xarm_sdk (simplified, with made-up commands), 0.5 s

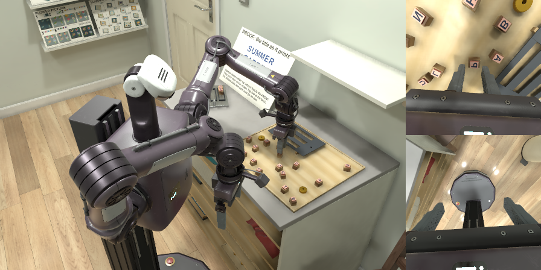R 306 -30 229, 0 0 -100, 0 -100 0, 110. L 342 479 55, 0 0 -100, 13 99 0, 30. Base. Camera 531 -653 1004, -34 71 -62, 92 40 -4
right.set_servo_cartesian([306.1, -29.5, 229.3, 179.9, 0.1, 0.0])
right.set_gripper_position(850)
left.set_servo_cartesian([341.5, 479.1, 55.3, 180.0, 0.2, 172.8])
left.set_gripper_position(232)
base.move(0.0, 0.0, 0.0)

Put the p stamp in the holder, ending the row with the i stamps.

right.set_servo_cartesian([305.8, -29.5, 229.4, 180.0, 0.1, 0.0])
left.set_servo_cartesian([341.7, 481.2, 34.5, 179.6, 0.3, 175.5])
base.move(-0.2, -0.1, 0.0)
